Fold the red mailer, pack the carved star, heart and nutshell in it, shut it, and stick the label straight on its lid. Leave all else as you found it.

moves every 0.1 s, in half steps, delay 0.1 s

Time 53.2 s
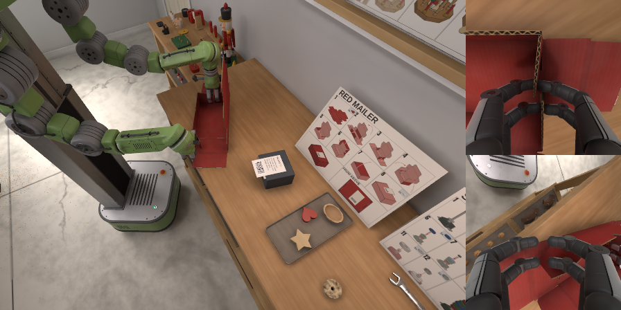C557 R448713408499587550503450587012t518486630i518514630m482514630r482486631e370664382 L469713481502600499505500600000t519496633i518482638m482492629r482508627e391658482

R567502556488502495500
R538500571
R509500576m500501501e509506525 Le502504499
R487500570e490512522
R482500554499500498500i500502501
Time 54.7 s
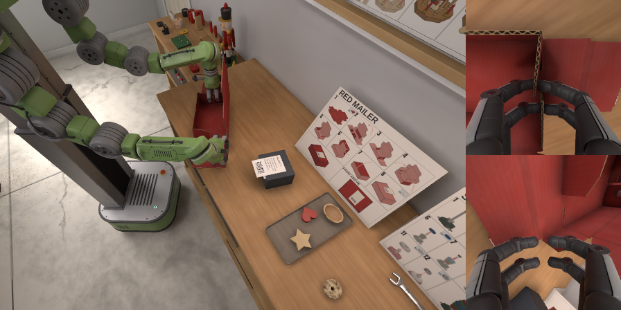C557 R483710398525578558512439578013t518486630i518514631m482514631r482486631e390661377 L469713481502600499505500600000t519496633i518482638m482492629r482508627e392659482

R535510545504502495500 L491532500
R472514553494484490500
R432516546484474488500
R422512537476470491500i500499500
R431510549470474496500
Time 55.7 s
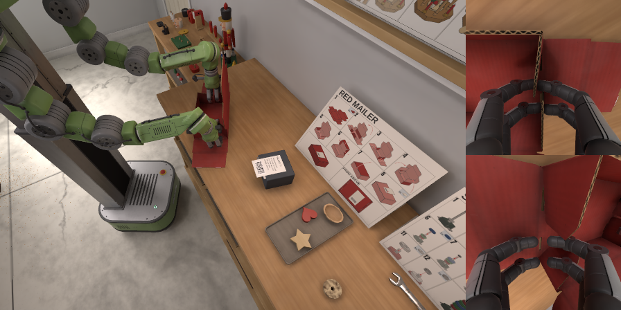C557 R473715424520588544493457590011t518486630i518513631m482513631r482486631e384664388 L469713481502600499505500600000t519496633i518482638m482492629r482508626e392659482

R507472521500500504500e517492509 Le500504500
R486448492500500509500m500502500e503488498
R471428466499500514500e505480488
R467422443495500519500e506470483 Le501514497
R477448412489500518500m500499500e512466477 Le502520499
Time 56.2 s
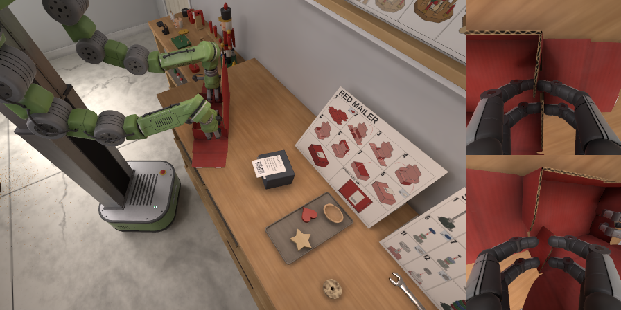C557 R471702423513589543497457590013t518486630i518514631m482515631r482486631e388660389 L469713481502600499505501600000t519496633i518482638m482492629r482507626e392658482

R490478386485500518500m500499500
R495496374483500514500
R497502373479500512500
R496512376477500508500
R497520377473500506500
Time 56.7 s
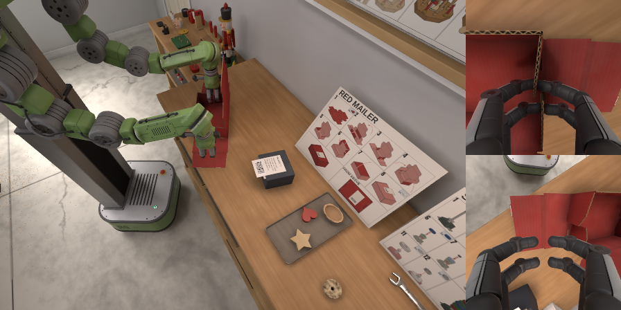C557 R468697395503595531502469595013t518486630i518514631m482514631r482486631e391653381 L469713481502600499505501600000t519496633i518482638m482492629r482508626e392659482

R497530382472500504500
R498540395476500502500
R499552434484500500500
R500556472
R501536493
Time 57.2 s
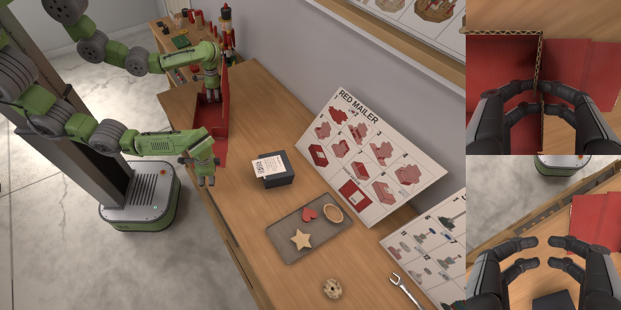C557 R467708367500599512502488599013t518486630i518515631m482514631r482486631e393655375 L469713481502600499505500600000t519496633i518482638m482492629r482508626e392659482

R499514498497500499500
hold
hold
Rt500502500i500497500m500497500r500503500 L492532502494500506500
R499500503i500497499m500497499r500503499 L492532507488500507500
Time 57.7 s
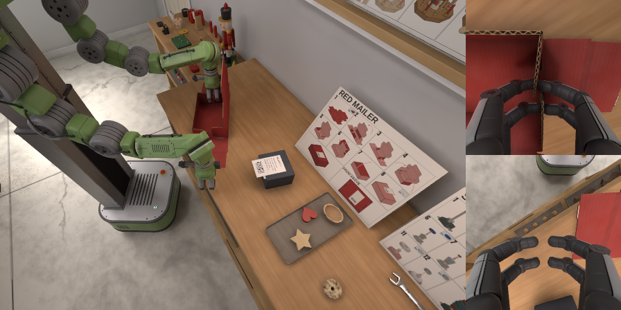C557 R467711366500599511502489599013t518486630i518515631m482514631r482486631e392657375 L469713481502600499505501600000t519496633i518482638m482492629r482508626e392659482

Rt500505498i500492496m500492496r500508496 L492532509483500507500
R502500503t500499500i500499500m500499500r500501500 L493532511483500507500
Rt500503499i500495498m500495498r500505498 L492532514483500507500
R501500506t500500501i500502502m500502502r500497502 L492532514483500507500
L492532514483498507500
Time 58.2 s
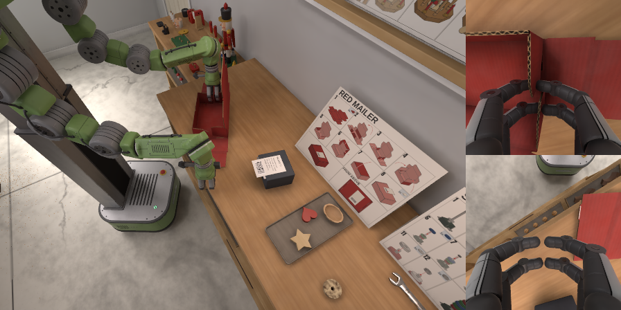C557 R467711366500599511502489599005t518489629i518509629m482509629r482492629e392657375 L469713481501599485506515599000t519495633i518482638m482490629r482505625e392659486

Rt500499501m500503502 L492532514483498507500
L492532514483498507500
L492532514483498507500
R500500504 L492532514483498507500
L491530512485498506500
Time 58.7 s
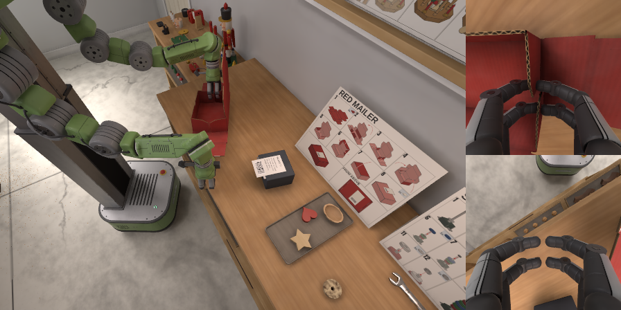C557 R467712366500599511502489599006t518489630i518511630m482511631r482489630e392657375 L469714484500595468507532595000t519495632i518482638m482489630r482504625e394658490

L492530509490498506500
hold
L490528503
hold
hold
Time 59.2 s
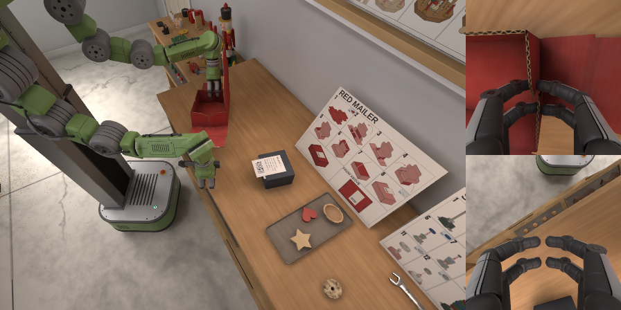C557 R467712367500599511502489599006t518489630i518511630m482511631r482489630e392658375 L469714485500592462507538592000t519495632i518482638m482488630r482503625e394658493

hold
R500498504
hold
hold
hold
R502510520516500500500
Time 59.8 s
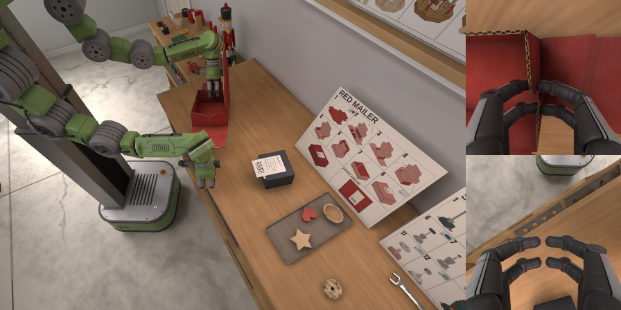C557 R467711367500599511502489599006t518489630i518511630m482511631r482489630e392657375 L469714485500592462507538592000t519495632i518482638m482488630r482503625e394658493

R503520537536500498500e503508485
R502524547546500499500e503508480
R501522555550500499500e503506482
R502510556547502498500e503502485
R501502555541502500500e503502489 L488528500504498507500
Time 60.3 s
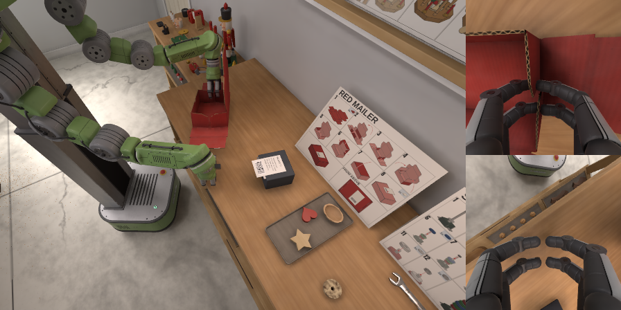C557 R467715376501593536502464593006t518489630i518511630m482511631r482489630e393659372 L469714485500592462507538592000t519495632i518482638m482488630r482503625e394658493

R501496546531500498500 L489530493516498507500
R501496534524500498500 L488532484528498505500
R501496530521500500500 L489534476535498505500
R501496530516500500500 L489538472536500507500
R502498531512500500500 L488540467535500505500
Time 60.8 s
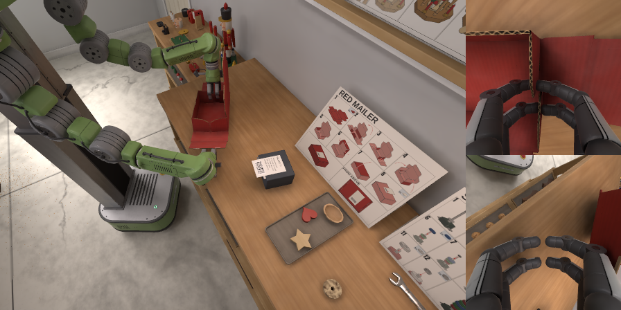C557 R467715389502576564502436576006t518489630i518511630m482511631r482489630e393659370 L469714483501598478506522597000t519495632i518482638m482489630r482505625e393659488

R503500530509500500500 L487542468532500505500
R504500532506500499500i500501501 L488544475521500504500
R503502533504500500500
R501500543503500501500
R502500552503500501500
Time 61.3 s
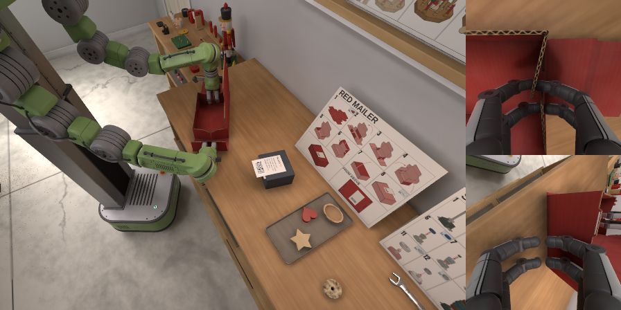C557 R468714398502571570502430571005t518489630i518510630m482510630r482489630e393660372 L469714479501600499505501600000t519494631i518480638m482492630r482508628e392660482

R503498554498500501500i500502501
R503498546496500500500m500502501
R504498528
R503500510
Ri500502501
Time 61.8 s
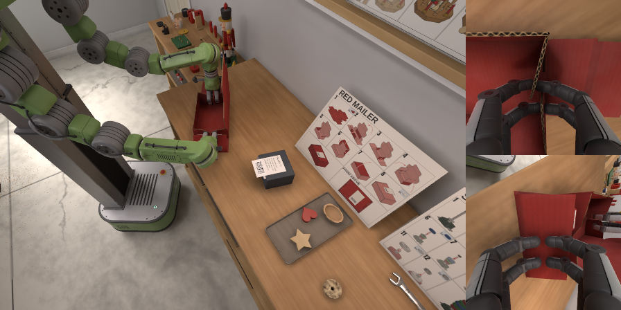C557 R468713409502572570502430572006t518489630i518510630m482511630r482489630e391661377 L469714479501600499505501600000t519494631i518480638m482492630r482508628e392660482

hold
R501502497498500501500t500497500i500505500m500505500r500497500
R501494481491500500500t500492500i500511500m500511500r500492500
R502484462484500500500i500512500m500512500
R502480451480500502500i500510500m500509500
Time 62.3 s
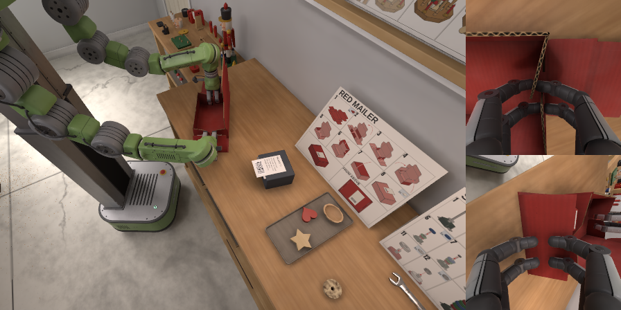C557 R468712406502575567502433575017t518483630i518517630m482517630r482484630e391661377 L469714479501600499505501600000t519494631i518480638m482492630r482508628e392660482

R503478448479500503500i500506500m500502500
R502476446478500501500i500499500m500499500
R501474444475500500500i500496500m500498500
R500464443464500502500m500498500
R502452443454500503500i500497500
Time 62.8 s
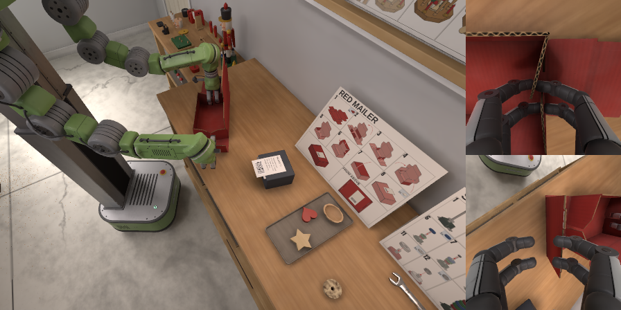C557 R467705391502587549502451587024t518481630i518521630m482521630r482481631e391657375 L469714479501600499505501600000t519494631i518480638m482492630r482508628e392660482

R504454454455500502500
R502464467464498502500
R501480481479498500500
R503494494491500500500
hold
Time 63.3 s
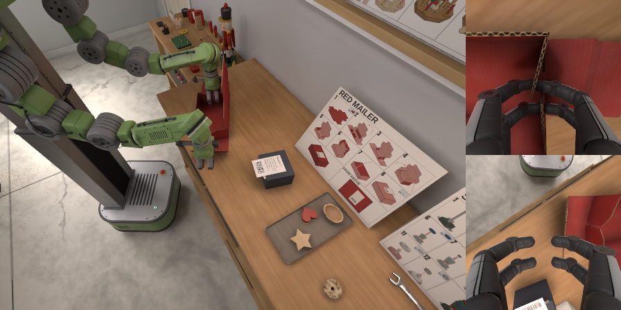C557 R467696381501598521502479598022t518481630i518519630m482520630r482481631e392652378 L469714479501600499505501600000t519494631i518480638m482492630r482508628e392660482

hold
hold
hold
R503504501
R503506498
hold
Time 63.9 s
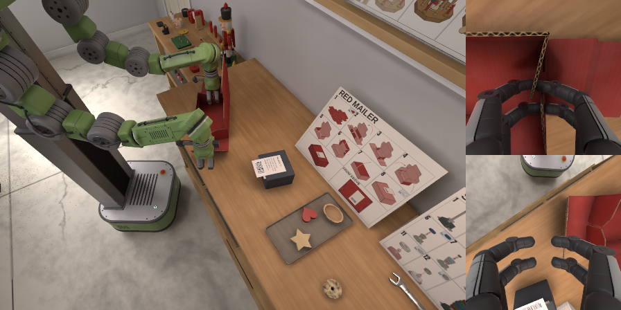C557 R467697381501598520503480598022t518481630i518519630m482520630r482481631e393652378 L469714479501600499505501600000t519494631i518480638m482492630r482508628e392660482

hold
hold
R496508530485500502500
R491516558470498501500
R493528564470498501500
R496542558479500500500
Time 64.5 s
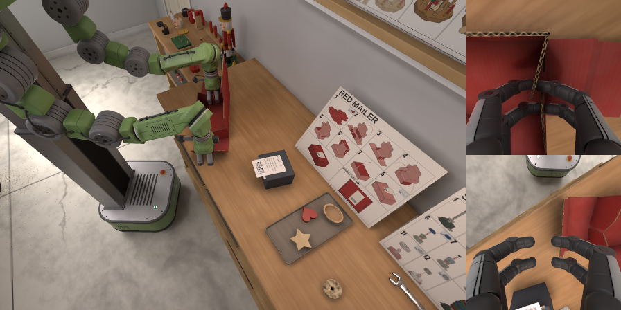C557 R466698386501600510502490600022t518481630i518519630m482520630r482481631e391653383 L469714479501600499505501600000t519494631i518480638m482492630r482508628e392660482

R500552544489500501500
R503556533e497528515 Le495508499
R501554527
R502546524
R502528515
